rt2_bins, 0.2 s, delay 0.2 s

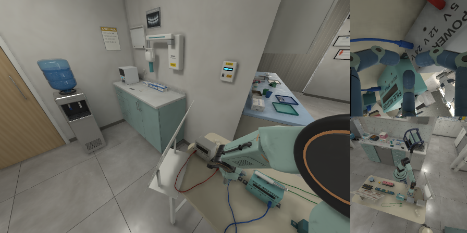R 448 -52 940, 30 -40 -87, 66 -57 49, 24, tips 0 -22 133, 16 9 133, -16 10 133. Base. Camera 64 217 1521, 85 7 -52, 8 -100 0

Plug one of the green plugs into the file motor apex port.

0 134 113 166 128 128 137 219 128 128 128 128 128 128 128 128 128 128 128 128
